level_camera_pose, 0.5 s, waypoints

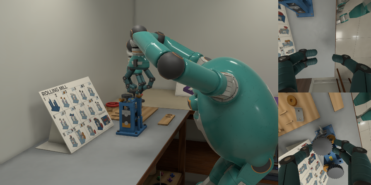R -26 364 1688, 1 100 1, 77 0 -63, 51, tips 0 -38 145, 12 32 146, -12 27 146. L -1 294 1386, 0 100 -1, 90 -1 -43, 34, tips 0 26 130, 12 -25 130, -12 -25 130. Base. Camera 1369, 0 22 98, 100 1 0
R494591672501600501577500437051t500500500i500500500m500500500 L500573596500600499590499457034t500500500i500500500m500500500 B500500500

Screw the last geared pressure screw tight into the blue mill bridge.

R494591672501600501600499504036t500514498i500491499m500492499
